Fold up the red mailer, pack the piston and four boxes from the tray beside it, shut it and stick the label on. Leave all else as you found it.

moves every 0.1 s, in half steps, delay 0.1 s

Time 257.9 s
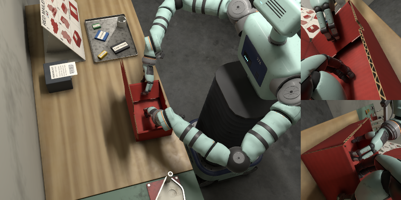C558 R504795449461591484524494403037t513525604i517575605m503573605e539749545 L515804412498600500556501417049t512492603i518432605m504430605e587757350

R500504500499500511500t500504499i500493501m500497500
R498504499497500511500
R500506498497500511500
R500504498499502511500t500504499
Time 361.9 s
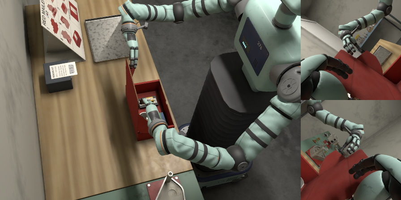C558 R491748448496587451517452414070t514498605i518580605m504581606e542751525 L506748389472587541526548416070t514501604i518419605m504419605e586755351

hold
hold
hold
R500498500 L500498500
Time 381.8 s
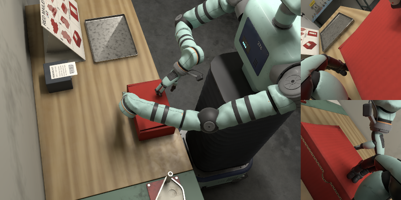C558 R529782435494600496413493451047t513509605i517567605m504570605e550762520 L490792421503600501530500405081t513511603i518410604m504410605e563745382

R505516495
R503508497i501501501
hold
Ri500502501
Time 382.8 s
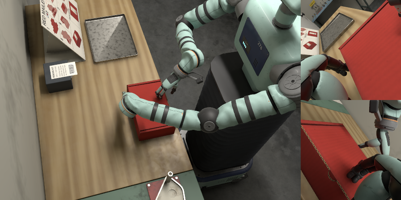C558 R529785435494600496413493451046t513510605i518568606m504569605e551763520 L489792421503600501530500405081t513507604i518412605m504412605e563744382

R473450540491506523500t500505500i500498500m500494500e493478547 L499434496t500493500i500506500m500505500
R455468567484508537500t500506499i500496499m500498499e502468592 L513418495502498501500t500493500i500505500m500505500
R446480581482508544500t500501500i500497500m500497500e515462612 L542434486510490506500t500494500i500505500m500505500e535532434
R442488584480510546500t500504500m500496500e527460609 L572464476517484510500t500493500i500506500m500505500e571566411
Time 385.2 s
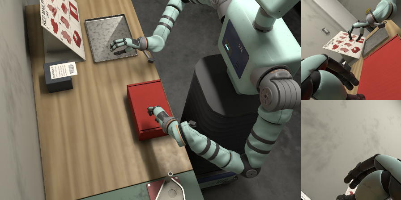C558 R468771479414543474458410488022t512522605i518557605m503557605e551748557 L513775400474591533558542430015t513476604i517449605m503447605e604773352

Lt500496500i500505500m500505500
Lt500496500i500505500m500505500
Lt500496500i500506500m500505500
Lt499496500m500505500
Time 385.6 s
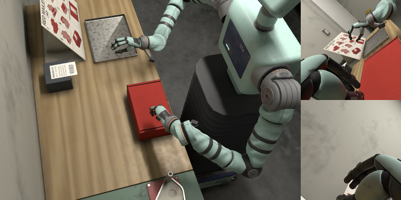C558 R472768480413542474460409489022t512522605i518557605m503557605e550748557 L517773401473591532557542430005t513471604i517455606m503453605e603773351

Lt499496500m500504500
Lt500496500m500503500
Lt500495500
R511492501500500502500
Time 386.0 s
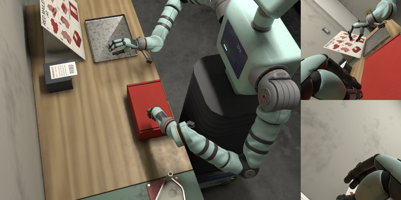C558 R469770479413543474459410488022t512522605i518557605m503557605e549748556 L514774400474591533557542430000t513468605i517458605m503458606e602773351

Lt501492497i500506498m500503498
R489500497 Lt502486494i499510496m501505497
R460504489 Lt501495498i500504498m500502499
R436506483 Lt501497499i500503499
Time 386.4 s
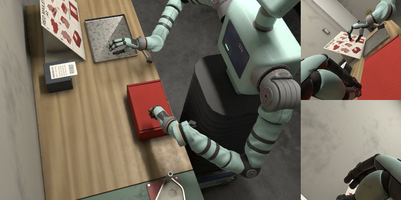C558 R468770479413542474460409488022t512522605i518557605m503557605e548748556 L515774401473591532557542430000t512464604i518458605m504460604e602773351

R422506478e453506458 Li500503499
R416508475e447504451 Lt500498499i500503499
R412510476e447504445
R421520478e453506442
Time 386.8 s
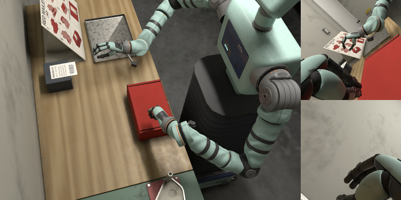C558 R450773474413542474460409488022t512522605i518557605m503557605e539750547 L515774401473591532557542430000t512465604i518458605m503460605e602773351

R437538480
R457552486
R478550493
R491540498
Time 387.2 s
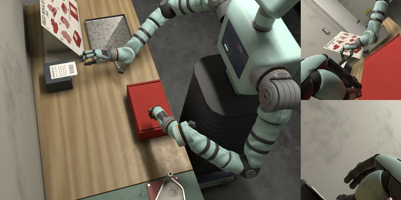C558 R436783470413542474460409488022t512522605i518557605m503557605e530754532 L515774401473591532557542430000t512466604i518458605m503460605e602773351

Lt501496499i499503499
R502502500
hold
hold
hold
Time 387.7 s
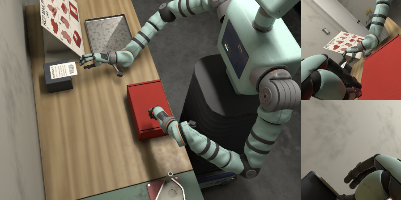C558 R436786470413542474460409488022t512522605i518557605m503557605e530755530 L515774401473591532557542430000t512465604i518458605m503460605e602773351

Lt501497499i500503499
R502496501
R500496502
Lt500497499
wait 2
R488500495
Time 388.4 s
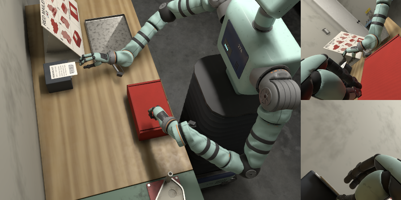C558 R436786471413542474460409488022t512522605i518557605m503557605e530755530 L515774401473591532557542430000t512465604i518458605m503460605e602773351

R474502488
R474502486
R477500489
R480498495
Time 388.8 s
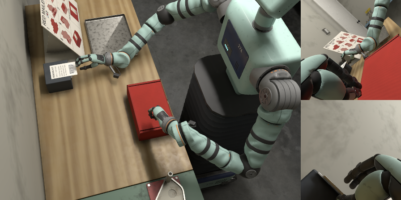C558 R431787469413542474460409488022t512522605i518557605m503557605e528755524 L515774401473591532557542430000t512465604i518458605m503460605e602773351

R482494494 Lt501496499i499503499
R489496497
hold
Lt501497499
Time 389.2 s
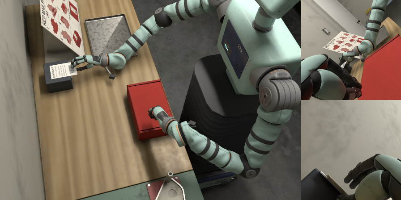C558 R427787467413542474460409488022t512522605i518557605m503557605e525754520 L515774401473591532557542430000t512465604i518458605m503460605e602773351

hold
Rt500504500i500498500m500497500
Rt500506500i500495500m500495500
Rt500506500
Rt500506500i500495500m500495500 Li500502499
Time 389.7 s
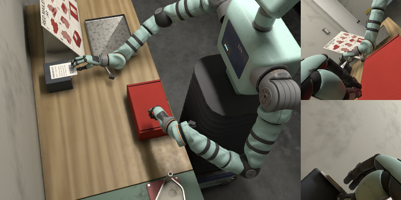C558 R427787467413542474460409488015t512526605i518554605m503553605e525754520 L515774401473591532557542430000t512466604i518458605m503460605e602773351

Rt500506500i500495500m500495500
Rt500505500i500495500m500495500 Lt500497499
Rt500506500i500495500m500495500
Rt500506500i500495500m500495500
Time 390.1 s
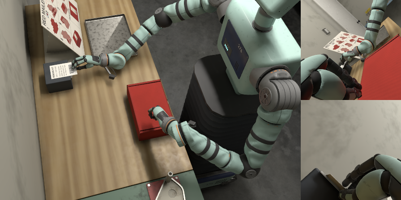C558 R427787467413542474460409488003t513532605i518548605m503548605e525754520 L515774401473591532557542430000t512466604i518460605m503460605e602773351

R502494501i500495500m500495500
R502482500t501505498i500497499m501499499
R502470500t501513494i499493496m501496497 Lt501497499
R504456501t503520490i499489494m501494496
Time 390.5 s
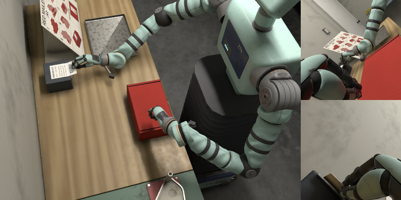C558 R427785467413542474459409488000t512534605i518545606m503545606e525754521 L515774401473591533557542430000t512466604i518460605m503460605e602773351

R507442502t503520490i499488494
R509432504m500493497e497476538
R514430505t502518492e497474540 Li500499500
R529434507e509478545
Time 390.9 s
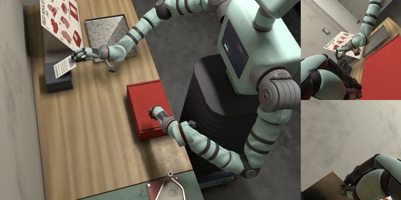C558 R428773468413542474459409488000t513537604i518545605m503545605e525750528 L515774401473591533557542430000t512467604i518460605m503460605e602773351

R547444513e521484552
R569464520e533494558
R587486526e545502559 Lt500497498
R592496529e551502555 Li501499500
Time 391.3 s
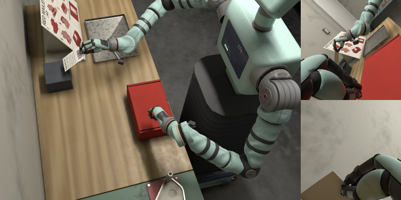C558 R440764471413543474459410488000t513537604i518545605m503545605e530746540 L515774401474591533557542430000t512467604i518460605m503460605e602773352

R594496528e552500551
R593498527e553498549
R593498527e555496546
R593498527e554492544
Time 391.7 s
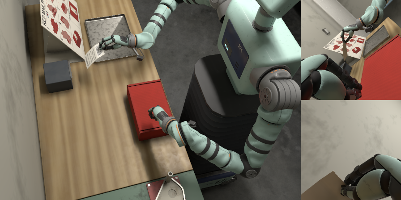C558 R461763477413543474459410488000t513537604i518545605m503545605e541746553 L515774401473591533557542430000t512467603i519460605m503460605e602773352

R592498523e553492539
R592498504e547504523 Li500499500
R590500482e539520507
R577500452500502500500e522542482
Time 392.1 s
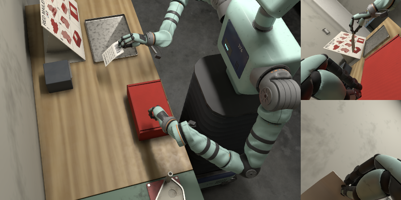C558 R481763480413543474459410488000t513537604i518545605m503545605e553745561 L515774401473591532557542430000t512467603i518460605m503460605e602773351

R563500429e508558459
R557500420e503564446
R554498419500500498500e504562439
R556498418501500498500e506560433
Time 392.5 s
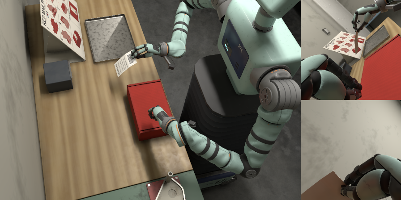C558 R494764465413543475458410488000t513537604i518545605m503545605e556756553 L515774401474591532557542430000t512467603i518460605m503460605e602773351

R557498420t502517492m501493496e509558428
R555498421500500500500e510554423
R554498419500500498500e511548419
R554498419e515540418
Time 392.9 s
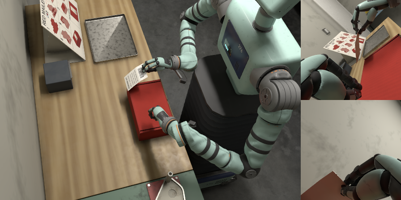C558 R506764447413544477457410488000t513537604i518545605m504545605e558770537 L515774401473591532557542430000t512467603i518460605m503460605e602773351

R553498423e519534419
R544498436500500500500e518526432
R534498453e514516447
R520498474500500498500e507508471
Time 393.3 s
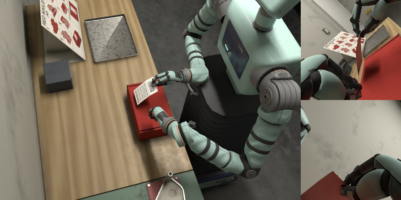C558 R516764431413545477457411488000t513537604i518545605m504545605e562778519 L515774400473591533557542430000t512467603i518460605m503460605e602773352

hold
hold
R501498504500498500500
hold
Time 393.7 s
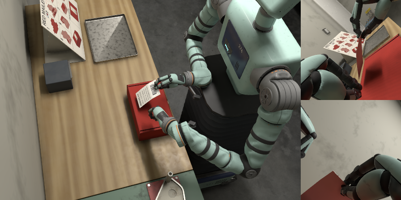C558 R518764429414545477456411488000t513537604i518545605m504545605e563779515 L515774400473591533557542430000t512467603i518460605m503460605e602773352

R502500501
R500514502500500498500
R501530504501500496500
R503534505502500493500
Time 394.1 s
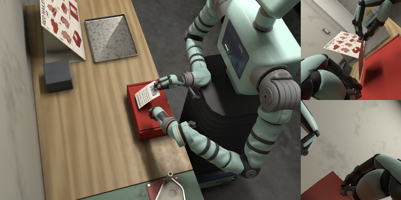C558 R518767429414546477455411488000t513537604i518545605m504545605e563778516 L515774400473591533557542430000t512467603i518460605m503460605e602773352

R509530504502500491500 L499498506
R514526505501500489500 L494504532
R514526505503500487500 L488510559
R512524505505500486500 L485512574e476518551
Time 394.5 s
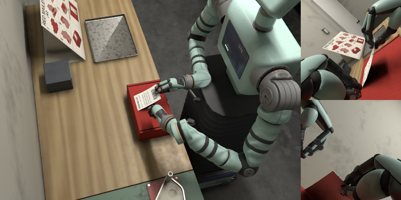C558 R520774430418553478449415487000t513537604i518545605m504545605e567779517 L514775405473591533557542430000t512467603i518460605m503460605e601774353

R512522505505500486500 L485514580e477518559
R511522503504500484500 L484516578e479516559
R511518503502500485500 L486518569e484512553
R507510502502500491500 L493524545e496510536
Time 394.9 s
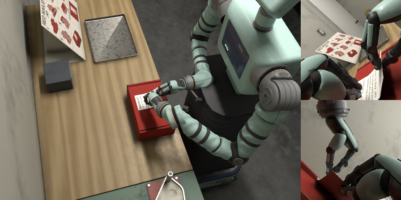C558 R522780430424562480440422484000t513537604i518545605m504545605e570780518 L510779422474591533557542430000t512467603i518460605m503460605e596777365

R504500501 L498530519e509506518
L501526504e509502502
L502518500e506498490
Lt502487495i499508496m501504498
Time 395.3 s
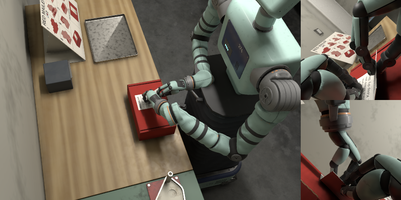C558 R522782430426564480438423483000t513537604i518545605m504545605e572780518 L509785426473591533557542430000t512464602i519459605m503460605e596779370

Lt503478489i498516491m501508495
L500508502t505473484i497520488m501511493
Lt505474485
Rt502513495i499491496m500494497 Lm501510495
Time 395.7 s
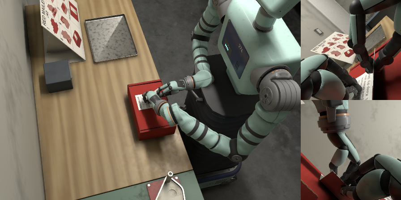C558 R522782431426564480438423483000t513537604i518545605m504545605e572780518 L509785426473591533557542430000t511460601i517462604m504460604e596778369

Rt501504499i499497499m500498499 L502506500t506475485
Rt500499500i500501500m500501500 Li498517490
Rt500499500i500502500m500502500
Rt500499500i500502500m500502500 Li498517490
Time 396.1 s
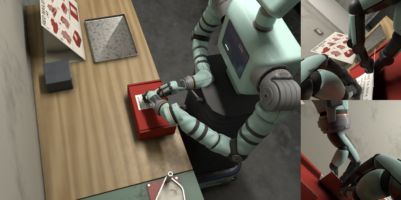C558 R523781431426564480438423483000t513535605i518545605m504545605e572780518 L509785426473590533557543430000t511459601i517463603m503459604e596778369

Rt500498499i500503500m500503500
Rt500494499i500506500m500506500 Lt505479487i498515491m502509495
Rt500490499i500506500m500506500 Lt504486492i499510495m501506497
Rt499490499m500505500 Lt502493497i500505498m501504499
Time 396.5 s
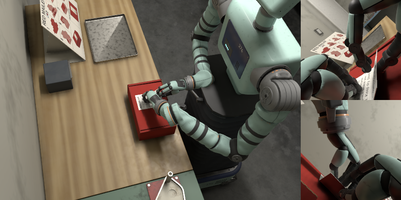C558 R523781431426564480438423483007t513530604i518550605m504550605e572780518 L509785426473590533557543430000t511459601i517463604m502459604e596778369

Rt499492500 Lt501501500i502499501m501501501
Lt501504501i502498501m501500501
R507496502 Li500498501
R509498504i500501500 Li500499500
